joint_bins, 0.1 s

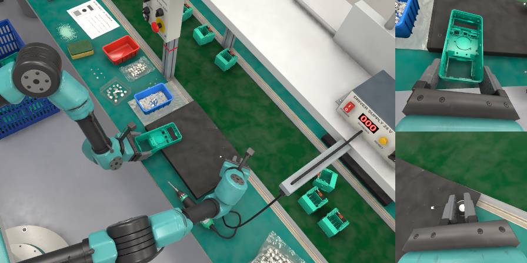R joints 7 76 51 -124 -28 -101, 951 -147 65, 60 54 -59, 67 -74 0, 15. L joints -17 59 110 33 -50 150, 669 75 36, 84 0 -54, 1 -100 1, 77. Camera 406 -511 1283, 34 38 -86, 87 -47 13

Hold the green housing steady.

127 124 134 127 124 124 31 128 128 128 128 128 128 201
